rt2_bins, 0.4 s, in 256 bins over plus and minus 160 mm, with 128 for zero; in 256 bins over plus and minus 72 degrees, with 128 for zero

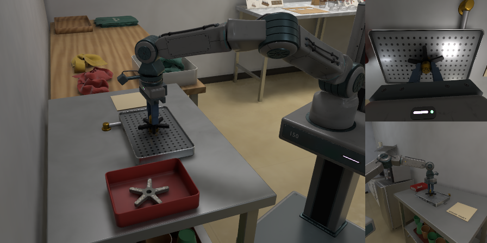R 579 -343 67, 0 0 -100, -31 -95 0, 26. Camera 1133 405 561, -59 -65 -48, -74 67 0

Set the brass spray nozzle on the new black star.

0 128 127 130 127 128 202 170
